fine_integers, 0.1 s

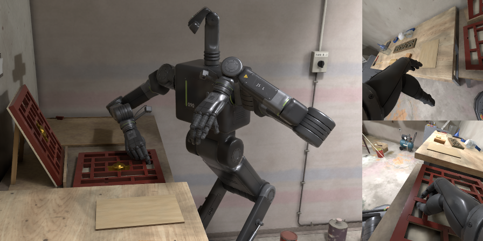R 282 -80 872, -30 33 -90, 65 76 6, 2, tips 16 34 124, 16 56 126, 6 45 63, -10 43 56, -22 42 51. L 337 255 1081, 0 0 -100, -100 0 0, 96, tips 15 12 123, 21 -106 124, 4 -106 125, -13 -107 122, -28 -104 102. Base. Camera 1240 1021 1497, -69 -66 -30, -70 72 2
28182,-8005,87175,-9206,-25636,-2957,187,1600,3357,12434,1593,5606,12616,629,4482,6253,-1011,4334,5567,-2202,4184,5098,33720,25455,108109,22220,-22209,-18,9600,1504,1199,12308,2111,-10567,12423,402,-10620,12530,-1255,-10691,12154,-2815,-10437,10222,0,0,0

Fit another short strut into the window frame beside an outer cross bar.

28154,-7990,87113,-9211,-25635,-2915,91,1603,3262,12380,1590,5723,12580,626,4484,6245,-1022,4360,5541,-2163,4188,5112,33720,25439,108116,22219,-22210,-28,9600,1503,1194,12310,2112,-10562,12425,402,-10616,12531,-1257,-10692,12153,-2816,-10435,10224,13,1,2
